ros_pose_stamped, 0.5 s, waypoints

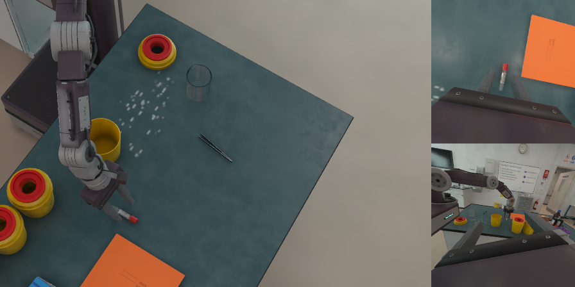R 405 -63 326, 0 100 -10, 93 4 36, 110. L 480 590 45, 0 41 -91, 100 -1 0, 44. Camera 863 962 1710, -37 -14 -92, -51 86 7
right_pose: {position: {x: 0.4048, y: -0.0626, z: 0.3259}, orientation: {x: -0.417, y: -0.612, z: -0.554, w: 0.380}}
right_gripper: {position: 0.1100}
left_pose: {position: {x: 0.4802, y: 0.5900, z: 0.0448}, orientation: {x: -0.696, y: -0.687, z: -0.148, w: 0.147}}
left_gripper: {position: 0.0439}

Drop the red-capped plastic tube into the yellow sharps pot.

right_pose: {position: {x: 0.4049, y: -0.0627, z: 0.3258}, orientation: {x: -0.417, y: -0.612, z: -0.555, w: 0.380}}
left_pose: {position: {x: 0.4832, y: 0.5949, z: 0.0273}, orientation: {x: -0.694, y: -0.690, z: -0.147, w: 0.144}}
left_gripper: {position: 0.0360}
